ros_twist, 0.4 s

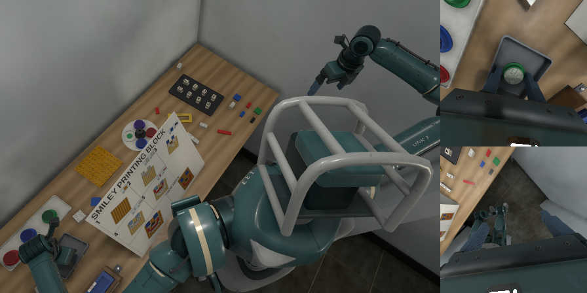R 335 -345 382, 0 0 -100, 0 -100 0, 110. L 177 596 24, 0 0 -100, -54 -84 0, 48. Base. Camera -20 289 1061, 35 -29 -89, -37 -92 15

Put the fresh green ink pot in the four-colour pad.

right_twist: {linear: {x: 0.000, y: 0.000, z: 0.000}, angular: {x: 0.00, y: 0.00, z: 0.00}}
right_gripper: {position: 0.110}
left_twist: {linear: {x: 0.000, y: -0.001, z: 0.011}, angular: {x: 0.00, y: 0.00, z: -0.04}}
left_gripper: {position: 0.049}
cmd_vel: {linear: {x: 0.000, y: 0.000}, angular: {z: 0.000}}
